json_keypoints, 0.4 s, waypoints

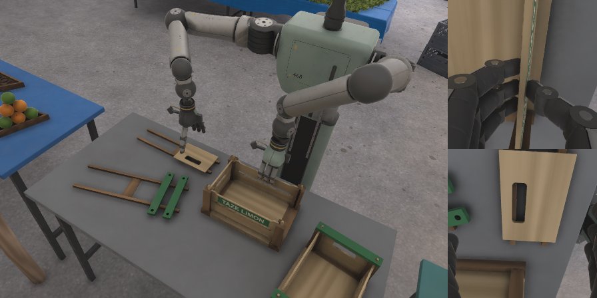R 358 -375 930, 2 10 -99, -99 -11 -3, 126, tips 0 -76 145, 23 74 147, 0 74 147, -23 74 147. L 368 -20 918, 13 -2 -99, -99 2 -13, 0, tips 0 10 144, 23 -8 146, 0 -7 146, -23 -7 147. Base. Camera 1181 180 1827, -65 -32 -69, -49 87 6
{"right": {"points": [354.8, -387.1, 1049.2, 430.2, -367.4, 932.3, 285.0, -383.3, 927.4], "thumb": [0.0, -76.1, 144.6], "index": [23.0, 74.1, 146.5], "middle": [0.0, 74.0, 146.6], "ring": [-23.0, 74.0, 146.9]}, "left": {"points": [352.9, -17.7, 1036.7, 358.4, -19.5, 916.5, 378.2, -19.8, 919.0], "thumb": [0.0, 10.0, 144.2], "index": [23.0, -7.6, 146.1], "middle": [0.0, -7.3, 146.0], "ring": [-23.0, -6.8, 147.3]}, "base": [0.0, 0.0, 0.000]}

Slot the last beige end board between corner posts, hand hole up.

{"right": {"points": [338.4, -387.3, 1018.2, 411.3, -388.0, 898.1, 265.3, -385.3, 898.2], "thumb": [0.0, -76.0, 144.7], "index": [23.0, 74.0, 146.6], "middle": [0.0, 73.8, 146.6], "ring": [-23.0, 74.4, 146.9]}, "left": {"points": [353.1, -17.2, 1031.1, 358.3, -18.8, 910.8, 378.1, -19.1, 913.3], "thumb": [0.0, -16.2, 128.8], "index": [23.0, 6.2, 140.1], "middle": [0.0, 6.9, 139.3], "ring": [-23.0, 9.5, 139.8]}, "base": [0.1, 0.0, 0.000]}
